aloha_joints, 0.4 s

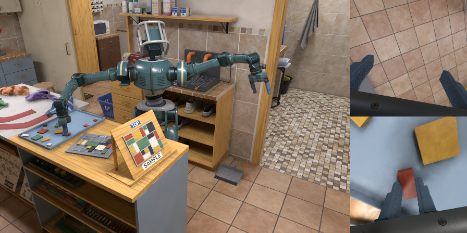R joints 64 80 -76 80 -92 78 74, 412 -552 883, 0 0 -100, -96 -26 0, 23. L joints -23 116 25 57 94 -88 -82, 417 693 1183, 13 34 -93, 85 45 28, 110. Torso joints 406. Base. Camera 1945 214 1756, -90 -2 -44, -3 100 0
[-0.404, 2.025, 0.436, 0.990, 1.648, -1.537, -1.425, 1.00, 1.117, 1.394, -1.318, 1.393, -1.610, 1.366, 1.295, 0.21, 0.406, 0.000, 0.000, 0.000]

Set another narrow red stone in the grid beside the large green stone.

[-0.405, 2.025, 0.436, 0.990, 1.648, -1.537, -1.425, 1.00, 1.130, 1.399, -1.309, 1.404, -1.611, 1.387, 1.301, 0.17, 0.406, 0.000, 0.000, 0.000]
